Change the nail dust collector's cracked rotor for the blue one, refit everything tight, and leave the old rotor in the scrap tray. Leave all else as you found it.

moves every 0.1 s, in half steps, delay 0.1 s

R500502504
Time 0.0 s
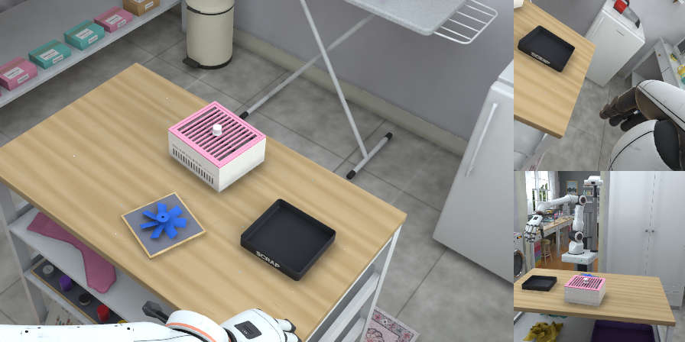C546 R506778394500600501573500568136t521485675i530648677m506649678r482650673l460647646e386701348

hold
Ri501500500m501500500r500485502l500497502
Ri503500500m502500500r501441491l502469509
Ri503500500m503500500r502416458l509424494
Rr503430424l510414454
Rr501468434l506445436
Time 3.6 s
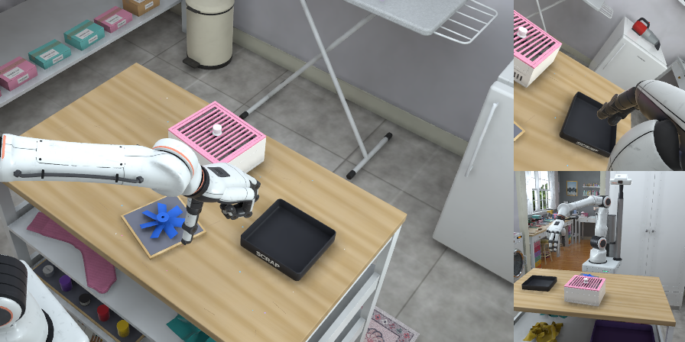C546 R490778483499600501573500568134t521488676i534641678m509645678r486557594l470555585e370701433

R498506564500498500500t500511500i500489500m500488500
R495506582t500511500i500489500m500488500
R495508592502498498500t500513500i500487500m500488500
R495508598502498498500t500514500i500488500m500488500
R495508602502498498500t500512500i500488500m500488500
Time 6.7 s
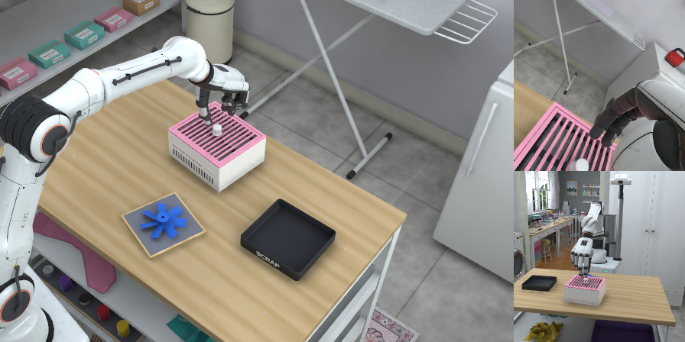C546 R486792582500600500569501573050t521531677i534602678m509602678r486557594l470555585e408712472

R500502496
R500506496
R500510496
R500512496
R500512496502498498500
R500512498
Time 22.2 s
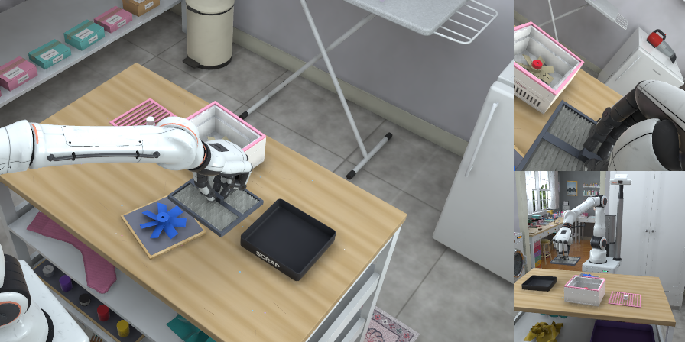C546 R488789504500600501568499573007t521551676i534578678m509580678r486560580l469559572e378700434

R505534404
R505556418
R504574436
R502586456
R500588474
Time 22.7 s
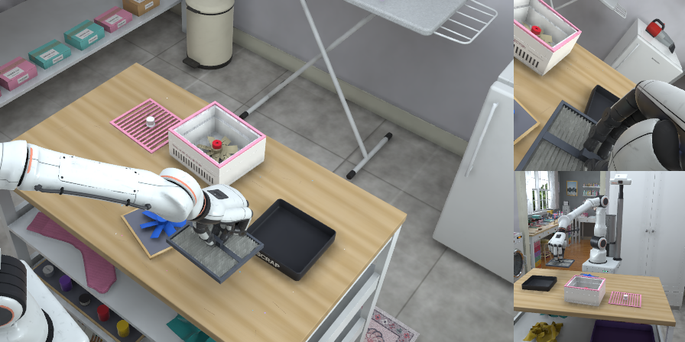C546 R489802485500600501568499573007t521551676i534578678m509580678r486561579l469559572e377700435

R500580488
R500570496
R500558498
R500546500
R500532500
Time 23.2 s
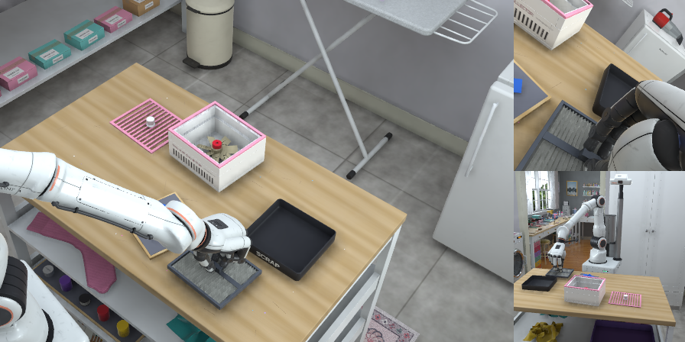C546 R489821482499600500569501573007t521551676i534578678m509580678r486561579l469559572e387700437

R498522500t503514496i498492497m500494497
Rt501505499i499497499m500498499
Rt500499500i500501500m500501500
R500500500i500502500m500502500
Rt500499500i500502500m500502500
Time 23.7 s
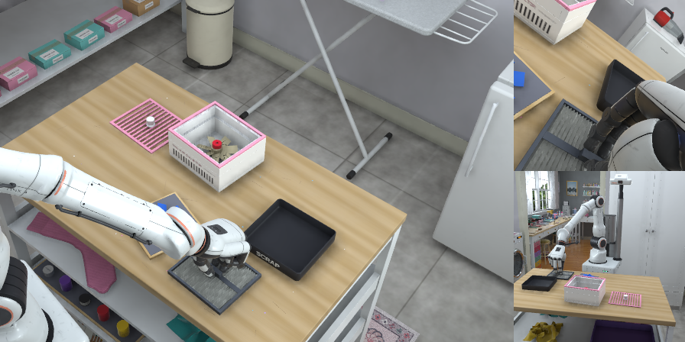C546 R489825483500600500569500573010t521549677i534579679m509581678r486561579l469559572e389700437

Rt500498500i500502500m500502500
Rt500495500i500507500m500506500r500499502l500499502
Rt500491500i500511500m500509500r500496504
Rt500494500i500509500r500497509l501497507
Rt500498500r500499506l501499504
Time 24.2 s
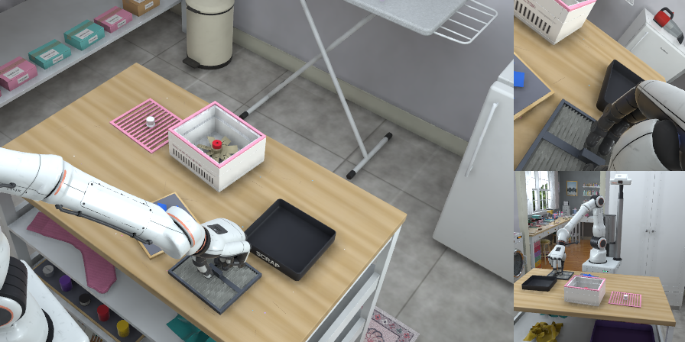C546 R489825483500600500569500573028t521541677i534590678m509590678r486557584l469558575e389700437

R498502500r500500504l501498508
Rr500500503l501499506
hold
Rr500500503
Rr500500503l500500501
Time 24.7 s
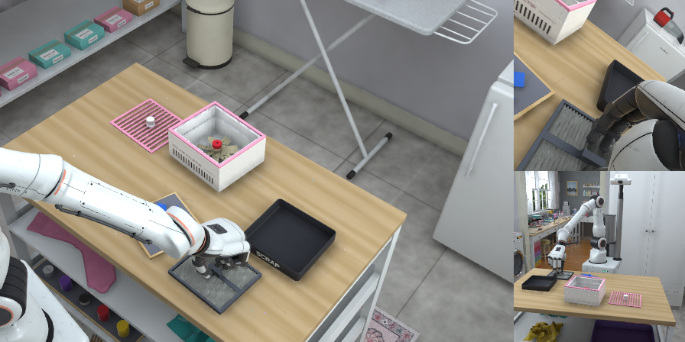C546 R489825483500600500569500573028t521542677i534591678m509591678r486557591l470556584e389700437

R500494500i499500500r500500503
R500478500
R498458502500502500500t500498500i500502500m500502500
R498444504500506500500r500500501
R500432512500512500500
R500426526500522500500
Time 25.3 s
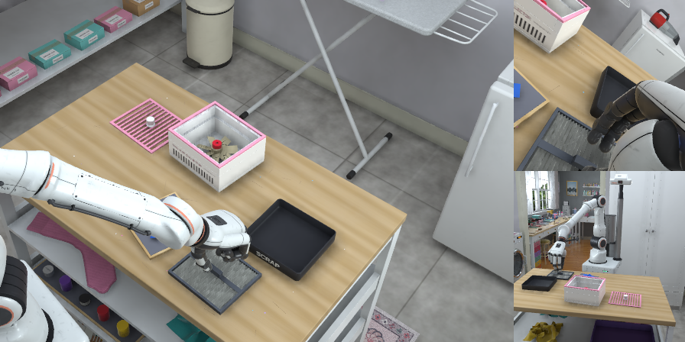C546 R489816483500600500570500571031t521541677i534593678m509593678r486557593l469556584e383700436

R498430536500526500500
R498442546500526500500
R498454554500524500500
R498464560500524500500
R498476566500524500500
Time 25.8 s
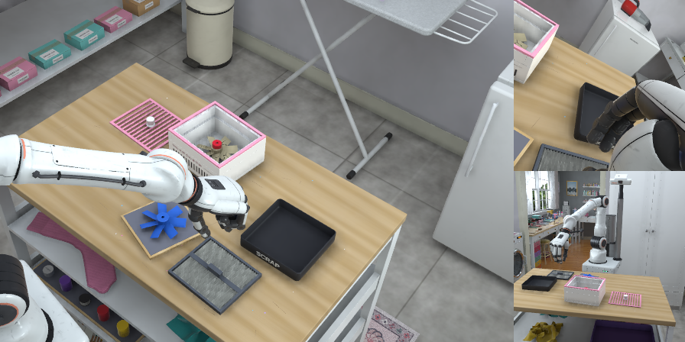C546 R489798495500600500585500552032t521540677i534593678m509593678r486557594l469556584e375700432

R498486570500524500500
R498490574502524500500
R497496582502526500500
R495500590500530500500
R495502600500532498500
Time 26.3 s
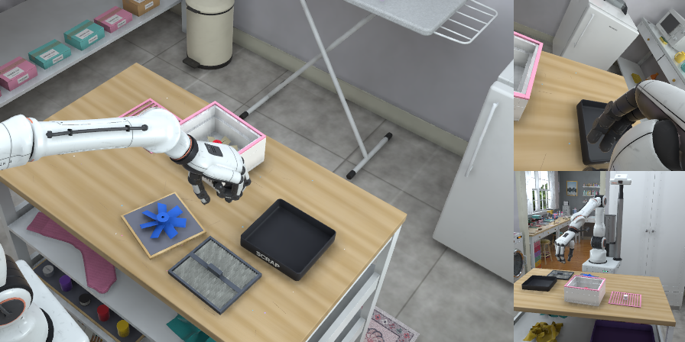C546 R488794516499600500596501529032t521540677i534593678m509593678r486557594l469556584e385700438

R495502604502534498500
R495502604502534500500
R495502604502534500500
R495502602502532500500
R495504602502532500500
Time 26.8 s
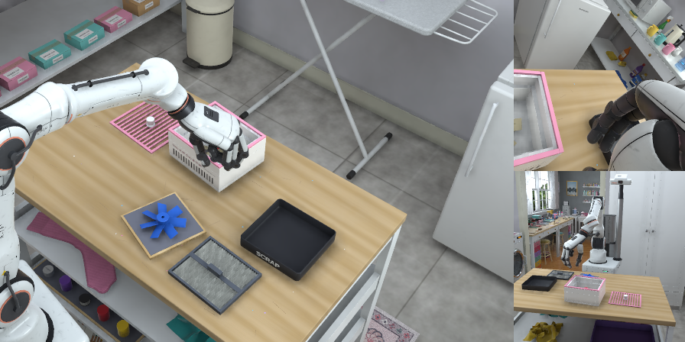C546 R487794545500600500600500496032t521540677i534593678m509593678r486557594l469556584e399705461

R495504600500532500500
R495504598500532500500
R495508588502530500500
R496512576502526500500
R498520560502520500500
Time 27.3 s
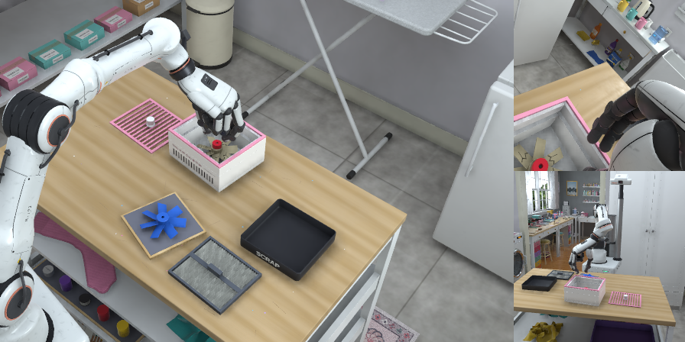C546 R486794570500600500595500468032t521540677i534593678m509593678r486557594l469556584e406718484

R500526542502516502500
R500528522502512502500
R502524508500508500500
R502514500
hold
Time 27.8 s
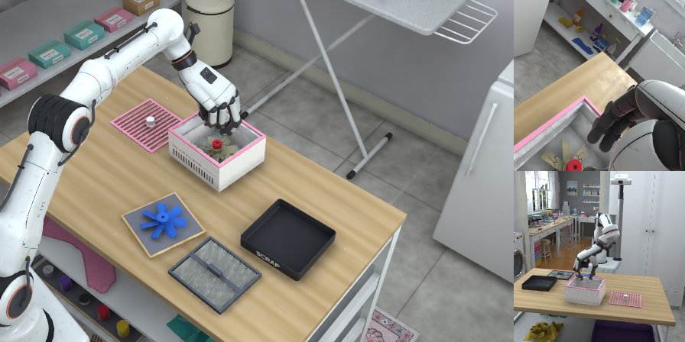C546 R485801581500600500589500454032t521540677i534593678m509593678r486557594l469556584e410731498

hold
hold
hold
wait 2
R500498494
hold
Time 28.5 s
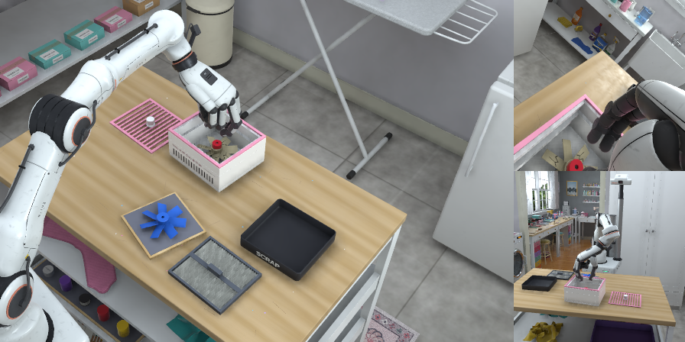C546 R485801581500600500589500454032t521540677i534593678m509593678r486557594l469556584e410732498

hold
hold
R500516498
R498534498502500500500
R498548498
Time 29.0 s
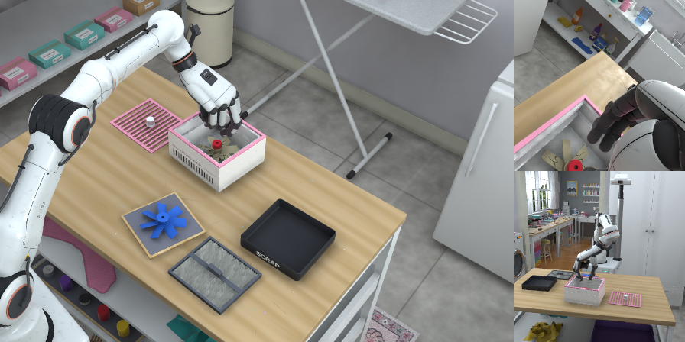C546 R485803581500600500589500454032t521540677i534593678m509593678r486557594l469556584e411731498

R498550498
R498548498
R498540498
R500528498
R500518498
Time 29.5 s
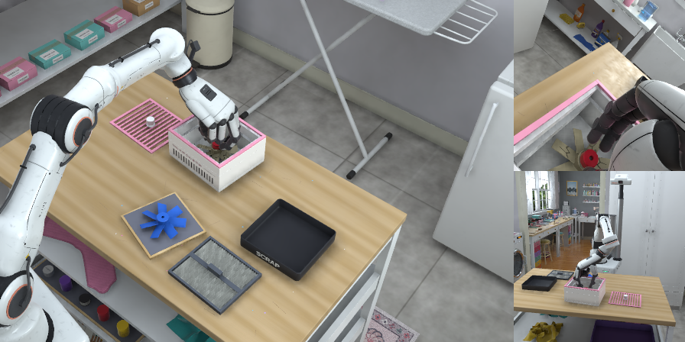C546 R485815581500600500589500454032t521540677i534593678m509593678r486557594l469556584e411733499

R500508496
R500502496
hold
Rt500503500i500496500m500497500
Rt500505500i500493500m500495500
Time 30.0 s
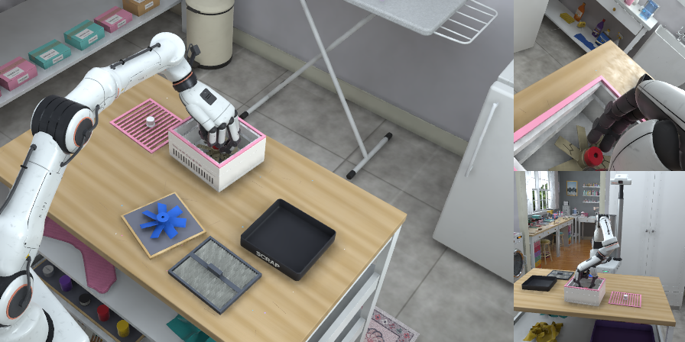C546 R485817581500600500589500454031t521540677i534593678m509593678r486557594l469556584e411733499

Rt500505500m500495500
Rt500505500i500493500m500495500
Rt500504500i500493500m500495500
Rt500499500i499498499m500495500
Rt501506498i499495498m500498498r500500499
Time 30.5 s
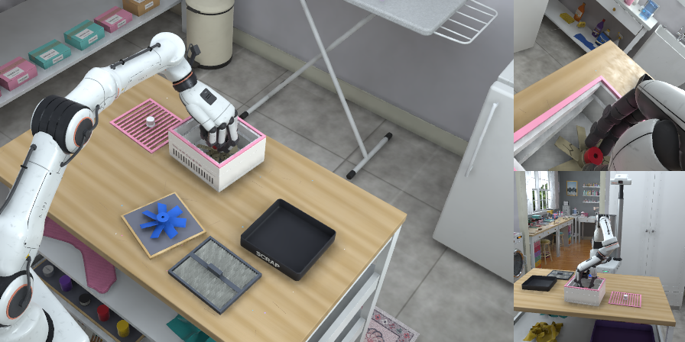C546 R485817581500600500589500454020t521545677i535585679m509586679r486557594l469556584e411733499

Rt502517495i498491497m500494497r500500496l501500497
Rt503527491i498486495m499490494l501501496
Rt503528491i497486495m499488495r500500496
Ri497485495m499487495r500500496l501501496
Rr500500496
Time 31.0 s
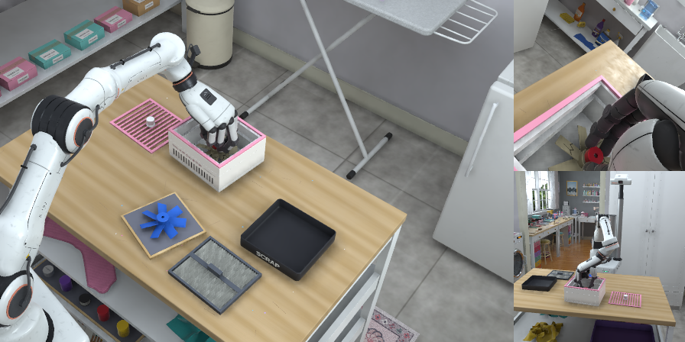C546 R485817581500600500589500454017t521547676i534584678m508586678r486557589l470557580e411733499

Rr500501496l501501497
Rr500501496l500501497
hold
Rr499501496l500501497
hold
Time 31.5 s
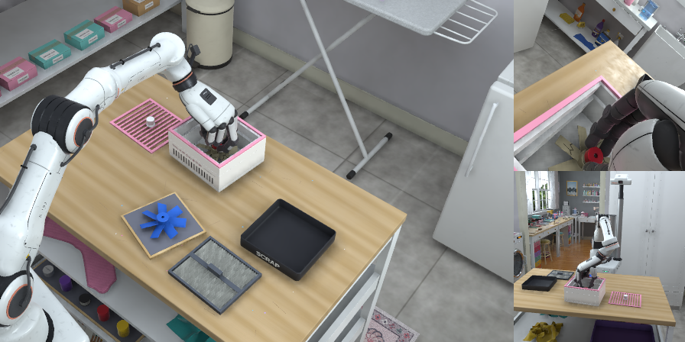C546 R485817581500600500589500454017t521547676i534584678m508585678r486558583l470558575e411733499

Rr499501497l500501497
hold
R500500496500496500500r500502498
R500500496500484500500
R500500498500468502500t502524492i497487495m500489495r500502499
R500500498500448502500t501526491i497486495
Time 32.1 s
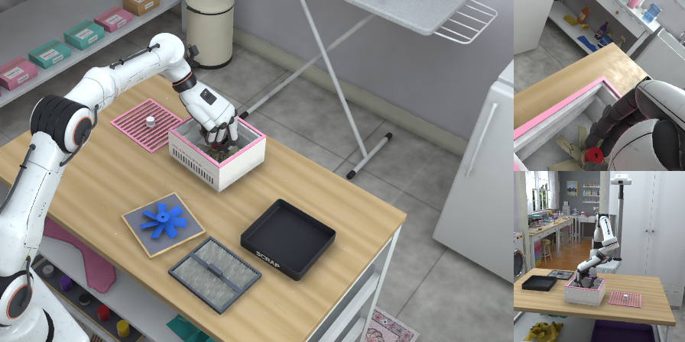C546 R485817581500600500592500462017t523547676i534584679m508585678r486560579l469559572e410730496

R500500498502434500500
R500500498502426500500t498527491i497485495m500489495
R498498496502426500500
R498498494502426500500
R498498494502428500500t493525491m500488494
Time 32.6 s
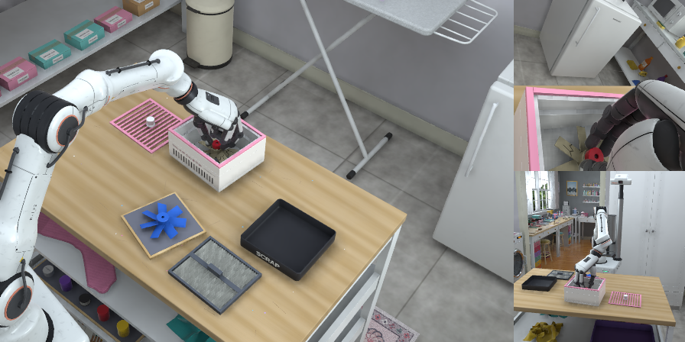C546 R485817581499600499598501518015t527548676i534583678m508585678r486561579l469559572e408719484

R500498494502438502500
R500500494504450502500t491524491m500487494
R502500494504454502500
R502500494502456502500
R504500494500460502500i498488496m499485494
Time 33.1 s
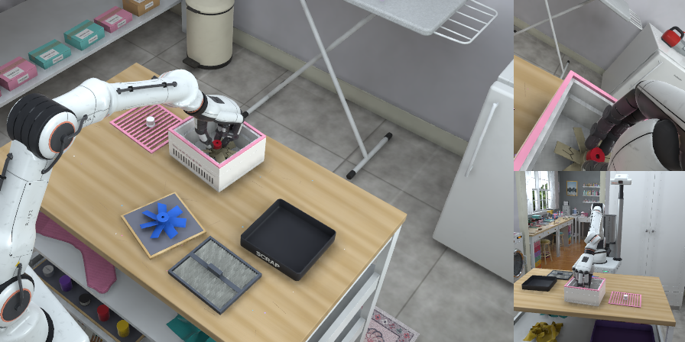C546 R484817581500600499574501568016t523548676i534582678m509587678r486561579l469559572e410714476

R504500494500462502500
R504500494502460502500
R506500494502458502500
R506500494502458502500
R506500494500458502500
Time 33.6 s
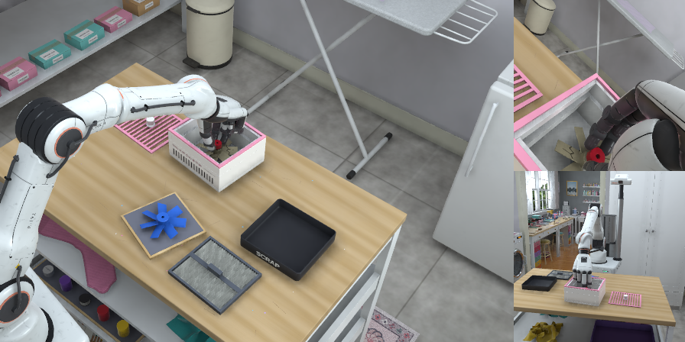C546 R484817581500600499539501592015t522548676i535581678m508587678r486561579l469559572e415716475

R506500496500452502500
R506500496500444502500
R506500496500440502500
R506502496500434502500
R506502496500428502500
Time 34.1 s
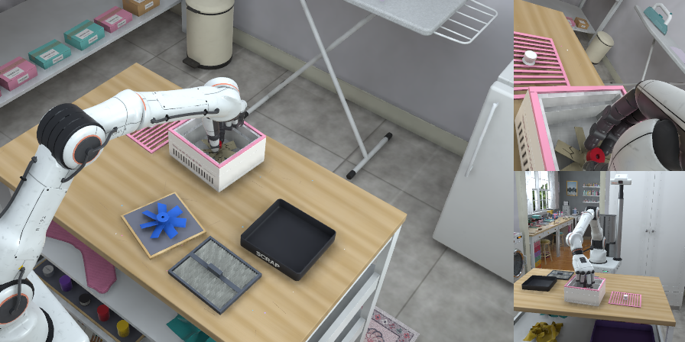C546 R485817581501600499488501599015t522548676i535581678m508587678r486561579l469559572e425724479

R506502496500426502500
R506502498498430504500t496525491i497490496m500485493
R506502498498440504500
R504502500498450502500
R502502500498458500500t496519493i498492497m500488495
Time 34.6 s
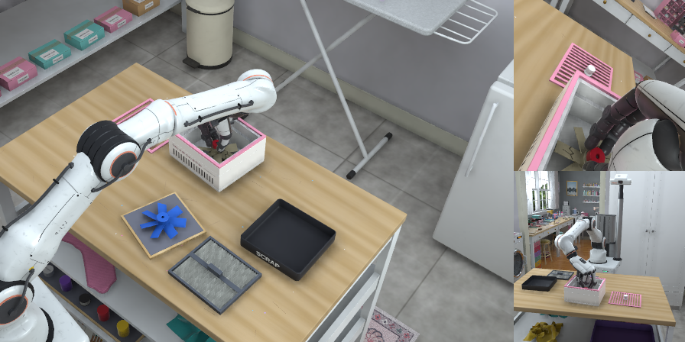C546 R485816581500600500435500576015t522548676i534582678m509587678r486561579l469559572e436741488

Rt499506498i500497499m500496498
R500502500498500502500t500499500i500501500m499500500
R500502498498522502500t500499500i500501500m500501500
R500502498498538500500t500499500i500502500m500502500
R500500498500544500500t500498500i500502500m500502500
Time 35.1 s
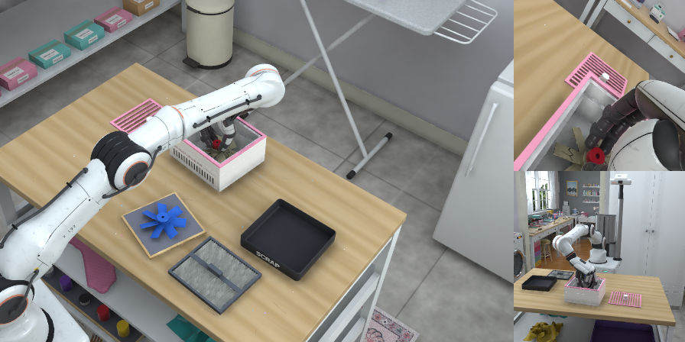C546 R485817581500600499429500570020t522545676i535584678m508589678r486561579l469559572e438744489

R500500498502554498500t500495500i500507500m500505500r500499502l500499502
R498498498502566498500t500495500i499509500r500496504
R496496496502572498500t500497500i499508500m500502500r500497509l501497507
R498498498502574498500i499503500m500499500r500499506l501498505
R498498498504570498500i500499500r500500504l501497505
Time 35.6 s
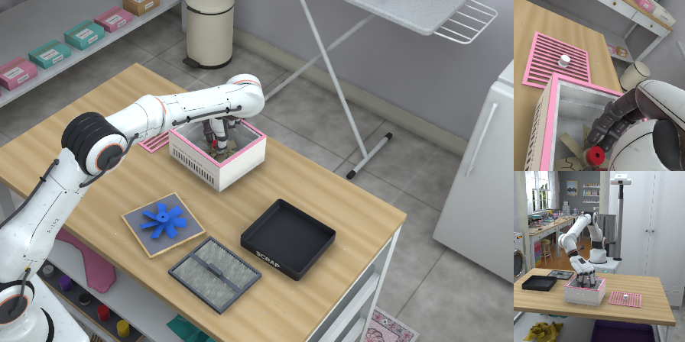C546 R485817581499600498473501596032t522540676i534593678m509594678r486557584l469557575e429728481

R496498498504564496500r500500503l501498504
R496498500502560496500
R496498500500550498500r500500503l501500503
R498498500500542498500r500500503
R498498500500542496500r500500503l500501502
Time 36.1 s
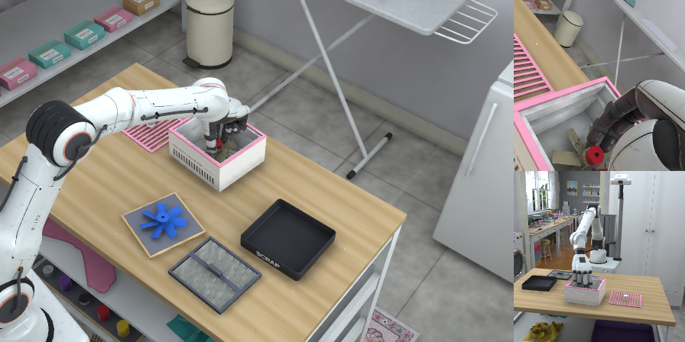C546 R485817581498600500535501594031t522540676i534592678m508592678r486557591l470554583e416716475

R496500500500542496500
R496500500500540498500l500501501
R498500500500540498500r500500501
R498500500500540498500
R498500500498542498500
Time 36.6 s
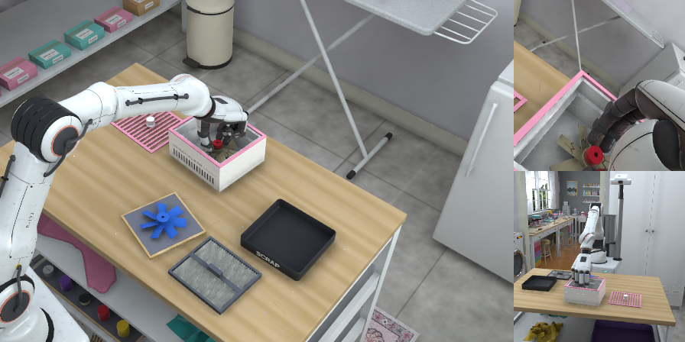C546 R485817581499600500565501576031t522540676i534592678m508592678r486557593l470555584e411714475

R500500500498544498500
R500500500498546498500
R500500498500558498500
R500500500500568498500
R500500500498572498500
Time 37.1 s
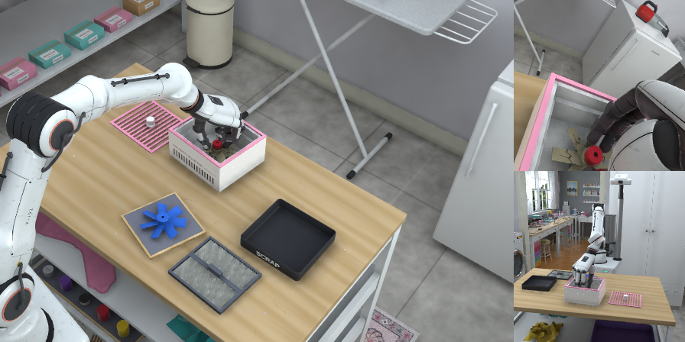C546 R485817581499600501594501533031t522540676i534592678m508592678r486557594l470555584e408717481

R500502500498574498500
R500502500498574500500
R498502498498574500500
R498502498496572500500
R498504498496570500500t500501500i500498500m500498500
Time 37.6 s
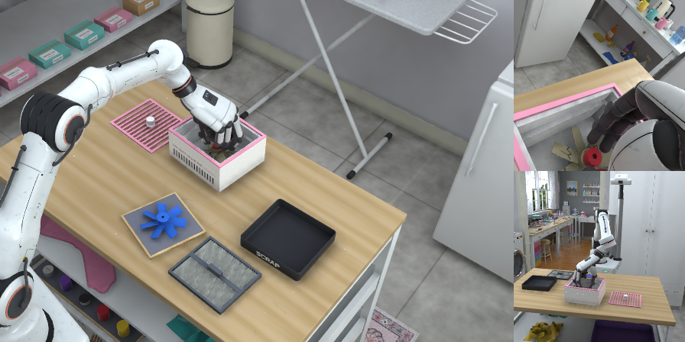C546 R485816581500600502593501464031t522540676i534592678m508592678r486557594l470555584e411731497

R500504498498562500500t500504500i500495500m500495500
R500504498498550500500t500504500i500495500m500495500
R500504496498544502500t500504500i500494500m500495500
R498506496500536502500t500504500i500494500m500495500
R498506496500520502500t500499500i500494500m500495500
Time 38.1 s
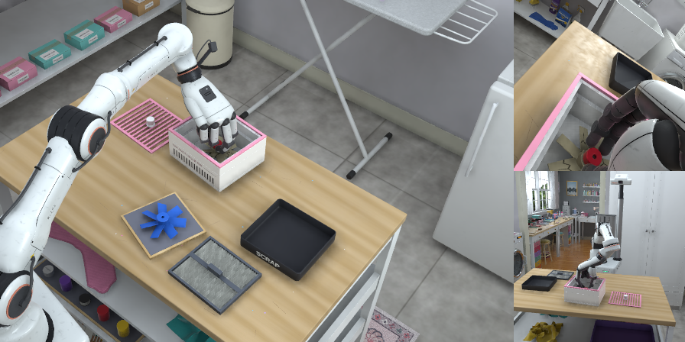C546 R485816581501600501564500423021t521544677i534586678m508586678r486557594l470555584e417753510

Rt500503499i499498499m500498499
Rt502514496i498494497m500494496r500500497l500500498
R496504496t503525493i497490496m500490495r500500496l501500496
Rt503527491i498487496m500489495r500500496l501501496
Ri498486495m499488495r500500496l501501496
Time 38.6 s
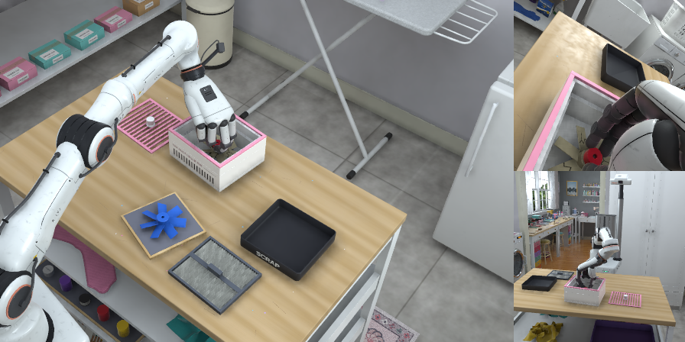C546 R485817581500600500560500420017t522546676i534585678m509584677r486557591l470556582e417756511

R498502496500494500500t502522493i498488496m499490496r500500496l501501496
R500502496500478500500t502519494i497490496m499491496r500500496
R498502496500464500500t502517495i498491497m500493497r500501496l500501497
R498500496500458500500t501515496m500494498r500501496l500501497
R498500496502450500500t500514496i498491498r499501496l500501497
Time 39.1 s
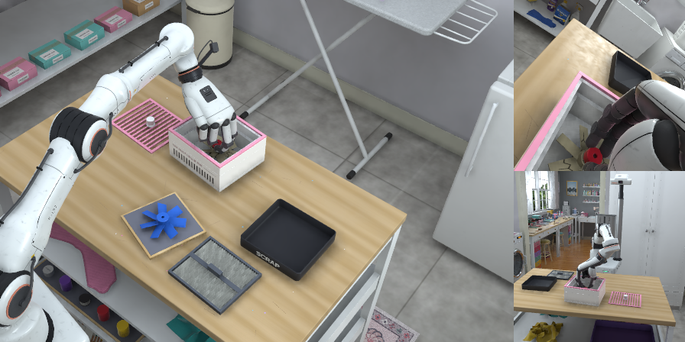C546 R485817581500600500574500433017t522546676i534585678m508584677r486557585l470557576e414742505

R498502496502438500500t500513497i498492498r499501497l500501497
R498500496500430500500t500512497m500494498r499501497
R498502496500426500500m500495498r500502498l500501498
R498502496502426500500l500501499
R498500496502426500500r500502499
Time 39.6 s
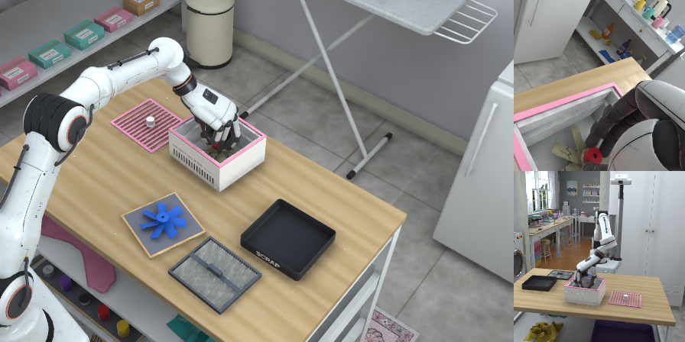C546 R485817581499600499599501490017t522546676i534585678m508584678r486559580l469559572e409722489

R498500496502426500500r499502499
R498500496504428500500t500512497
R498502496504434500500
R498502496502446500500t501511497
R498502496502454502500
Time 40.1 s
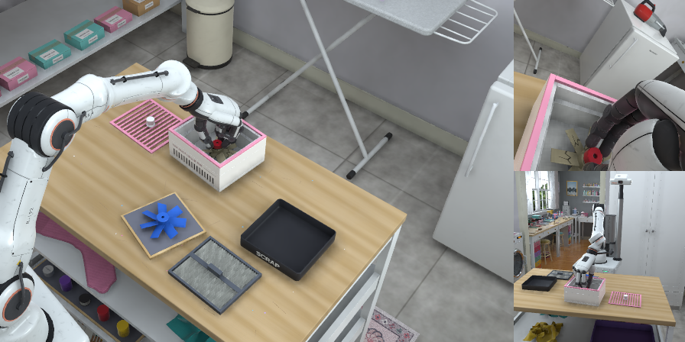C546 R485816581500600499584501554018t521546676i534585678m508585678r485561579l469560572e409715477

R498502496502456502500
R498502494502458502500
R498502494502460502500
R498502496502460502500
R498502496500460502500
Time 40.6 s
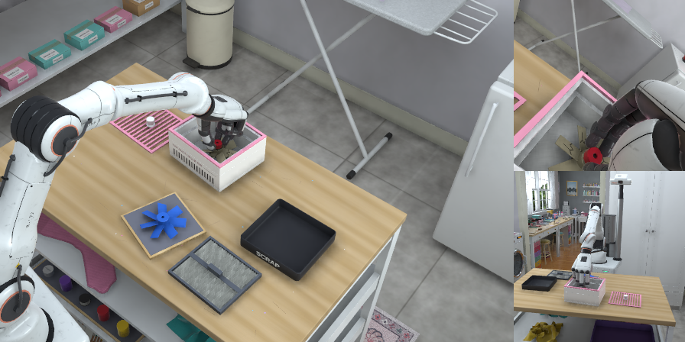C546 R485816581500600499559501580018t521546676i534585678m508585678r485561579l469560572e412715475

R498502496500458502500
R498504494502458502500
R498502494502454502500
R498502496500446502500
R498504496500440504500
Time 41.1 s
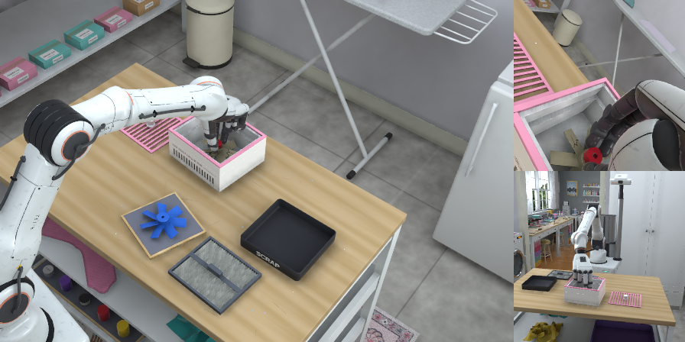C546 R485816581501600499517500598018t521546676i534585679m508585678r485561579l469560572e420719476

R500504494500434504500
R498504496500428504500
R498504496498426504500
R498504494498428504500
R498504494498436504500
